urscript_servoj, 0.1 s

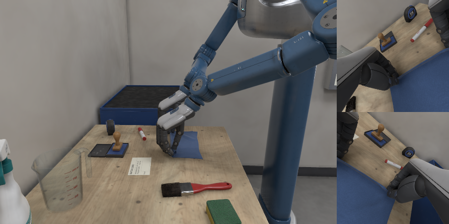R joints 32 2 -86 84 -4 -78 83, 519 220 25, -2 1 -100, 100 8 -2, 0, tips 21 57 177, 30 73 179, 6 72 177, -18 70 173, -40 73 155. L joints -10 58 -32 108 7 -43 61, 504 430 27, -2 0 -100, -100 -8 2, 0, tips 22 -58 178, 30 -77 179, 6 -72 178, -18 -70 173, -39 -73 155. Torso joints 743. Camera 465 1321 462, 5 -95 -30, -100 -6 0
servoj([0.5582, 0.0387, -1.5020, 1.4574, -0.0622, -1.3595, 1.4543]) # right
rq_move(255) # right
set_thumb([0.021, 0.057, 0.177]) # right
set_index([0.030, 0.073, 0.179]) # right
set_middle([0.006, 0.072, 0.177]) # right
set_ring([-0.018, 0.070, 0.173]) # right
set_little([-0.040, 0.073, 0.155]) # right
servoj([-0.1806, 1.0107, -0.5602, 1.8853, 0.1246, -0.7446, 1.0684]) # left
rq_move(255) # left
set_thumb([0.022, -0.058, 0.178]) # left
set_index([0.030, -0.077, 0.179]) # left
set_middle([0.006, -0.072, 0.178]) # left
set_ring([-0.018, -0.070, 0.173]) # left
set_little([-0.039, -0.073, 0.155]) # left
set_torso([0.743])

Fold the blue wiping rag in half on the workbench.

set_thumb([0.023, 0.069, 0.173]) # right
set_index([0.029, 0.068, 0.177]) # right
set_middle([0.006, 0.075, 0.177]) # right
set_ring([-0.019, 0.077, 0.173]) # right
set_little([-0.041, 0.079, 0.156]) # right
set_thumb([0.022, -0.069, 0.173]) # left
set_index([0.029, -0.071, 0.176]) # left
set_middle([0.006, -0.074, 0.177]) # left
set_ring([-0.019, -0.077, 0.173]) # left
set_little([-0.040, -0.079, 0.156]) # left
